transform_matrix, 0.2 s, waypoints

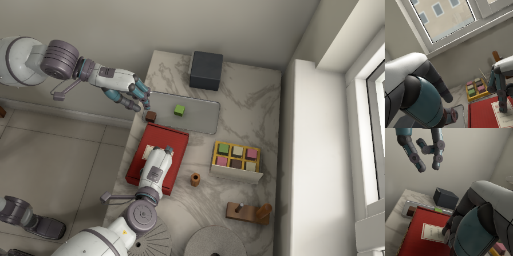R 593 372 870, -14 55 -82, 19 83 52, 0, tips 30 54 100, 26 61 154, 9 55 93. L 504 467 980, 52 1 -86, -83 -25 -50, 4, tips 21 -40 153, 24 -75 155, 9 -54 93. Base. Camera 767 41 1792, -10 45 -89, 95 31 5
right matrix: -0.972 0.186 -0.144 0.593 0.078 0.831 0.550 0.372 0.222 0.524 -0.822 0.870; gripper: 0.000; thumb: 0.030 0.054 0.100; index: 0.026 0.061 0.154; middle: 0.009 0.055 0.093
left matrix: 0.215 -0.828 0.517 0.504 -0.969 -0.246 0.008 0.467 0.121 -0.503 -0.856 0.980; gripper: 0.004; thumb: 0.021 -0.040 0.153; index: 0.024 -0.075 0.155; middle: 0.009 -0.054 0.093
base: 0.000 0.000 0.000

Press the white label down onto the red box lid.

right matrix: -0.972 0.180 -0.148 0.586 0.071 0.835 0.545 0.372 0.222 0.520 -0.825 0.883; thumb: 0.030 0.055 0.100; index: 0.025 0.060 0.153
left matrix: 0.217 -0.825 0.521 0.505 -0.969 -0.247 0.013 0.467 0.118 -0.508 -0.853 0.979; gripper: 0.003; middle: 0.009 -0.054 0.092
